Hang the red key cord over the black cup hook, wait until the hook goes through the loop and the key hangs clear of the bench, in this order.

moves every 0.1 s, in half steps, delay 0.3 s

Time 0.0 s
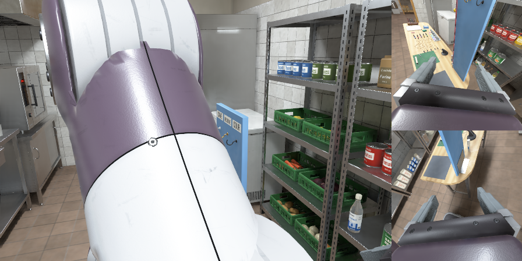C516 R575609358449567554578509562094e597503313 L491581373531532589593508464094e487502294

hold
B505501500
B517504500
R497500504 B533507499
L493504513 B545509499
R493504517 B550510499
B548510499
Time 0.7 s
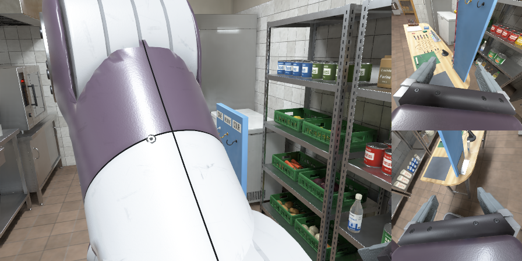C516 R574608361448566554578509562094e596503315 L490580376531531590593509464094e486502296

L501498496 B539508499
B526506499
hold
hold
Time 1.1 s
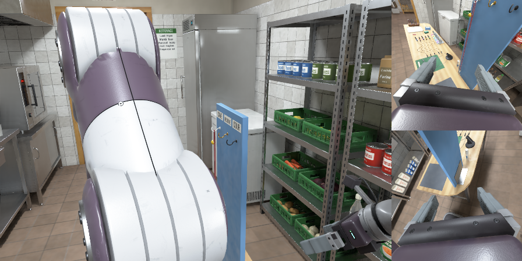C516 R565609384449567554578510562094e588503334 L481582399532533589593508464094e478502316

hold
hold
hold
hold
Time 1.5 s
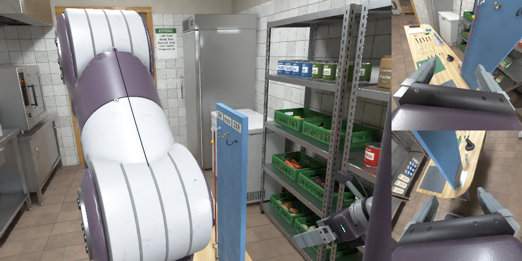C516 R563609386449567554578509562094e586503340 L480581401532532589593508464094e476502321

hold
hold
hold
hold
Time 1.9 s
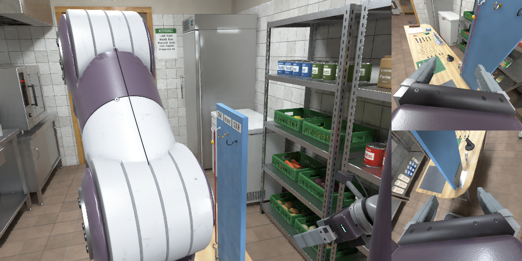C516 R563609386449567554578510562094e586503340 L480582402532532589593508464094e476502322

L502490525500508498460e488498522
L504480554501518496460
L507472574501528494460
L509468583503532492471
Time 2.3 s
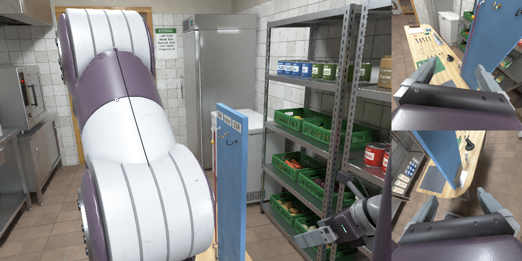C516 R564609385449567554578509562094e586503340 L481581402532532589593508463094e476502322

L511466581504534491500
L513468574504534491500
L516470566504534491500
L519472562504536491500
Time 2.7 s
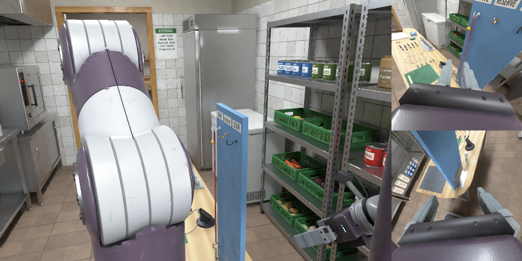C516 R564609386449567554578510562094e586503341 L483575418552529580583505445026e471503332

L520476555505534493500
L522478549505534493500
L523480541504534491500
L526482535504534491500
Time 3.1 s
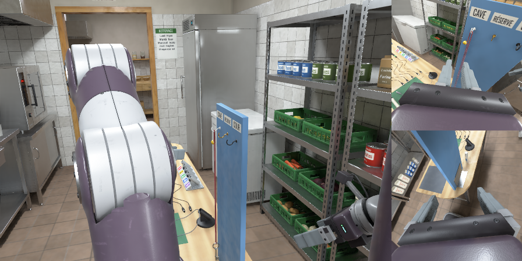C516 R564609386449567554578509562094e586503341 L486569433573524564566501425026e465509347

L527484529504534491500
L528488523504534491500
L532490516504534491500
L531492510504534491500
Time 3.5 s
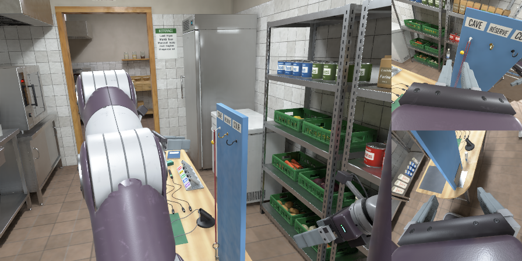C516 R563609386449567554578509562094e586503341 L491566442588518544544499410026e462519360

L528494503504530491500
L525496498503524492500
L519498495503516494500
L511498496501508496500
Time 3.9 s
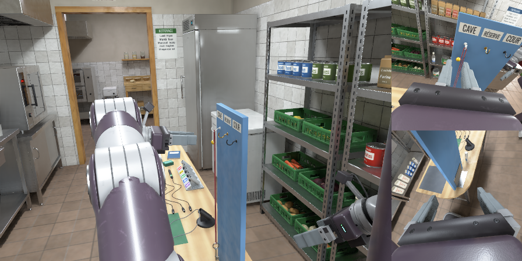C516 R564609386449567554578509562094e586503341 L498564445597512520520499402026e461532371

hold
L501498496
hold
hold
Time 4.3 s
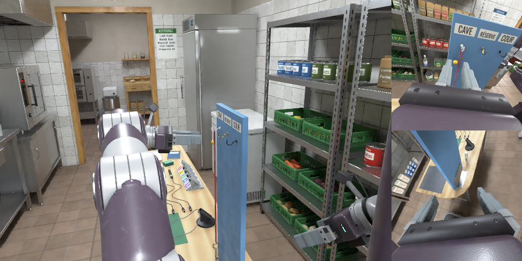C516 R564609386449567554578510562094e586503341 L501564445599509510510500400026e462540376

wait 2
L501496496
hold
L501496496
hold
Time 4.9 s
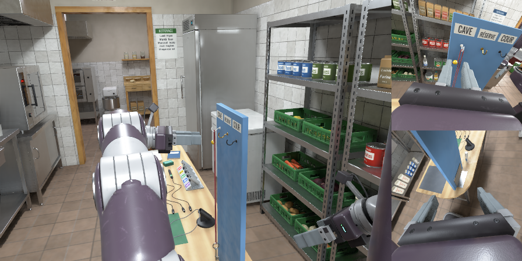C516 R564609386449567554578510562094e586503341 L501564445599509510510500401026e462540376

hold
hold
L506514501502502500500
L513528504
L524522504
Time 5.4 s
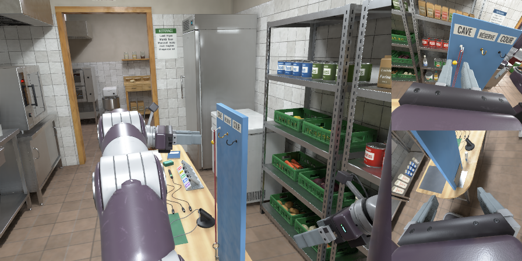C516 R564609386449567554578510562094e586503341 L501564445599509510510500401026e462540376

L534510502
L540502501
L541500499
L536502501
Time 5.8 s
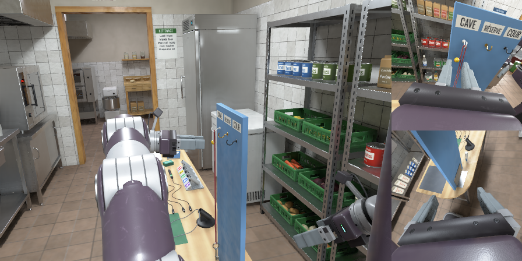C516 R563609386449567554578510562094e586503341 L504568446599509509509500400026e463543378

L526502501
L518500499
L511498498
hold
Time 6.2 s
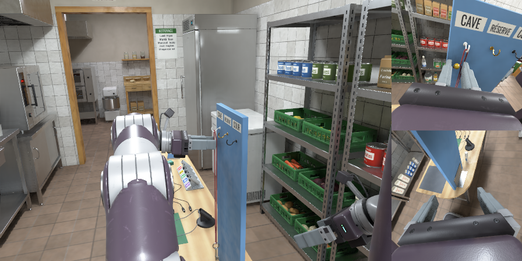C516 R564609386449567554578510562094e586503341 L512569447599509509509500400026e468542378

hold
hold
L505498497500502500495
hold
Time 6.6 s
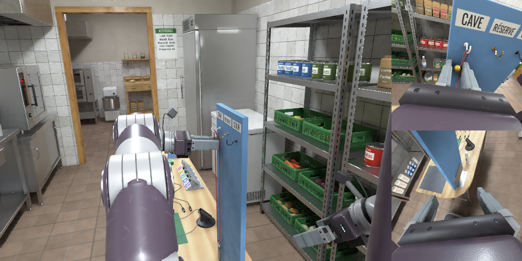C516 R563609386449567554578509562094e586503341 L514569447599509509509500400026e469541378

L505498497500500500495
hold
L503498496500500500495
hold
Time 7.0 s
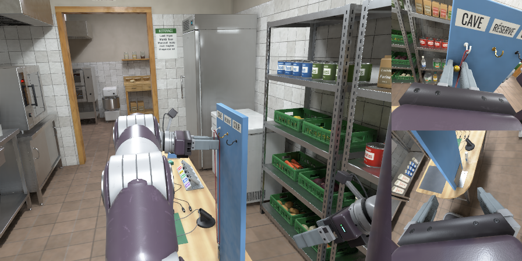C516 R563609386449567554578509562094e586503341 L514569447599509509509500400021e469542378

L502498498500500500496
hold
L503498496500500500496
hold
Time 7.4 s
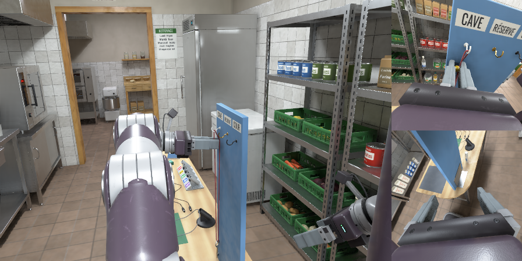C516 R563609386449567554578510562094e586503341 L515569447599508509509500400014e469541378

L494498497500502500504
L481498494
L474496499502498500500
L475498512502492500500
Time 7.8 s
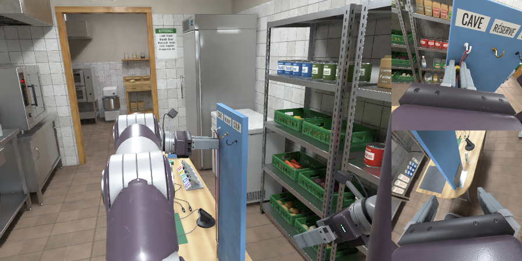C516 R563609386449567554578510562094e586503341 L515569447599508510510500400013e469541378

L492496521500490500500
L511494526500490498500
L521492520501494496500
L513494508
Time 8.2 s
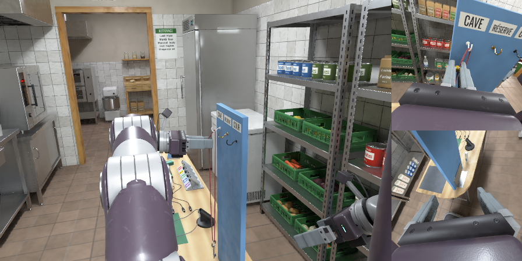C516 R564609386449567554578510562094e586503341 L510569448599509511511501401013e467543378

hold
hold
hold
hold
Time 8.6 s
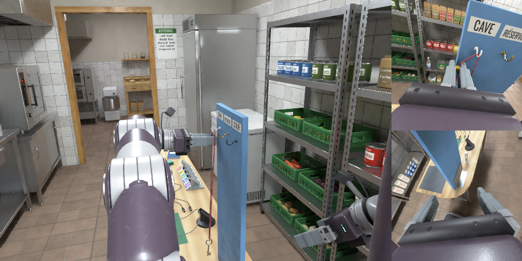C516 R564609386449567554578510562094e586503341 L513568453599507515515500401013e468544379

L505476497510496500500
L509454498521494498500
L507448495525494498500
L503454494523496498500
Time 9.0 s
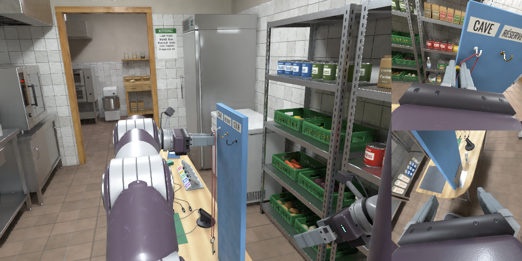C516 R563609386449567554578510562094e586503341 L513568453599506516516501401013e468544379

L501456496518496499500
L499458496520496500500
L500460488528498503500
L504464480531500506500
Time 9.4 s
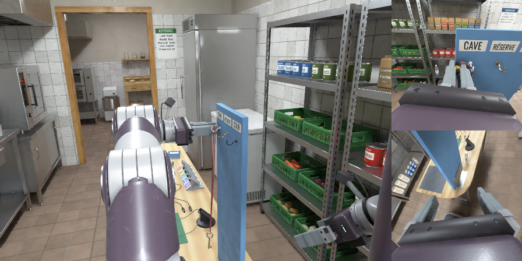C516 R564609386449567554578510562094e586503341 L514557453598502521520518404013e469537376

L505474472520500504500
L501486470508500501500
L488494477
L476498485
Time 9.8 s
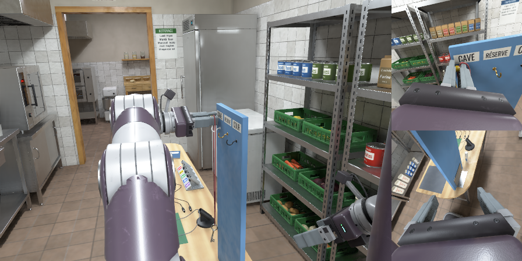C516 R564609386449567554578510562094e586503341 L514550450597500523521537409013e470531373

L468500484
L472498477
L490496457
L507498438
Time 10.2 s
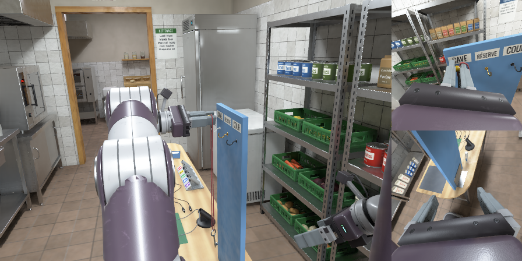C516 R564609386449567554578510562094e586503341 L511549446597500523521538410013e469527370

L517498430
L519498430
L517498432
L515498432
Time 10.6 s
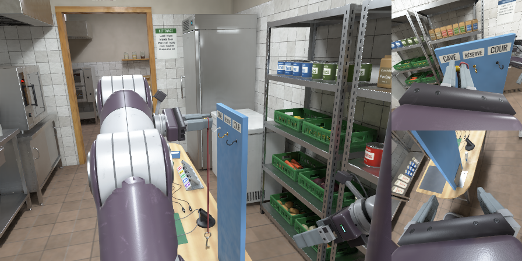C516 R563609386449567554578510562094e586503341 L509549437597499524522538410013e468521364

L514498437
L514498444
L515498454
L518500467
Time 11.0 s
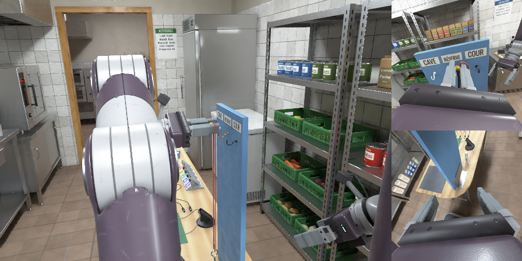C516 R564609386449567554578510562094e586503341 L513549423597499524522538410013e470513354

L525500486
L529500499
L528500505
L523500506
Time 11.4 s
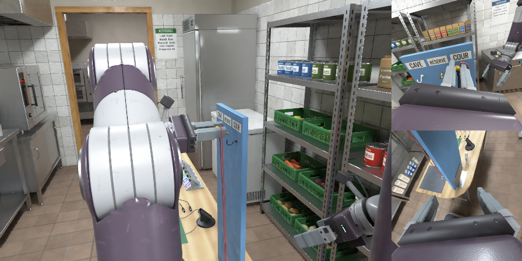C516 R564609386449567554578510562094e586503341 L517549415597500523522538410013e473509348

L512500510
L499504516498500500500
L494514521486500497500
L494526519472500495500
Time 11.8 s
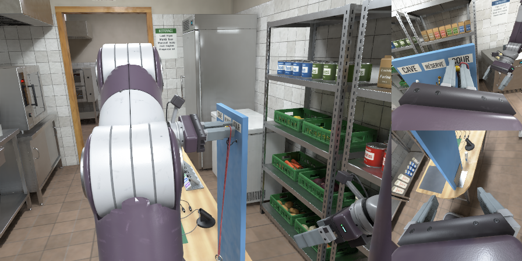C516 R564609386449567554578510562094e586503341 L522549416597500523521538410013e475509349

L496544509466498496500
L498556500465498500500
L499558494465498502500
L500552490467498502500
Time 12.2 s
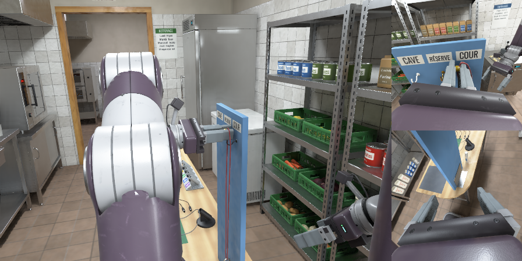C516 R564609386449567554578510562094e586503341 L521554421598501522521525405013e474512353

L500540490479498502500
L500524490493500505500
L499510492
hold
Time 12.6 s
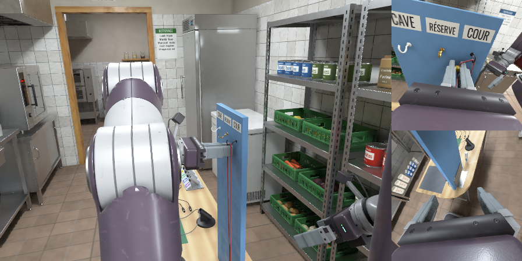C516 R564609386449567554578510562094e586503341 L521566420597507523523501403013e474516357

hold
L500498498
hold
L500498498500500500515
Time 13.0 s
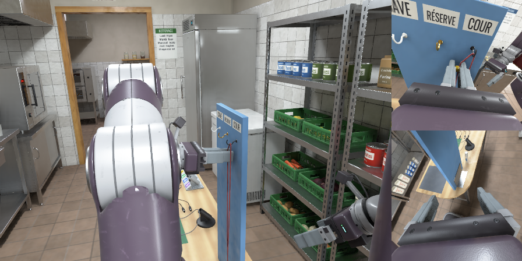C516 R564609386449567554578510562094e586503341 L521568419597509522523500403013e474516357

hold
hold
hold
hold
